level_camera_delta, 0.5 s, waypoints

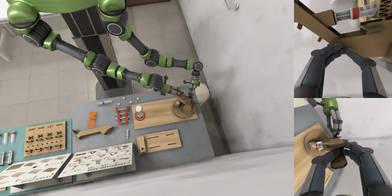R 192 1027 443, 85 52 -4, 50 -84 -22, 0, tips 0 -8 145, 12 6 146, -12 6 146. L 305 1140 459, -32 -4 -95, 23 97 -11, 5, tips 0 12 145, 12 -10 146, -12 -11 146. Base. Camera 2096, -1 93 37, 100 1 0

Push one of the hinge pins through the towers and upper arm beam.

R500500500500500500500t500524488i500476486m500474484 L500500499500500500515t500508500i500489500m500491500 B500500500
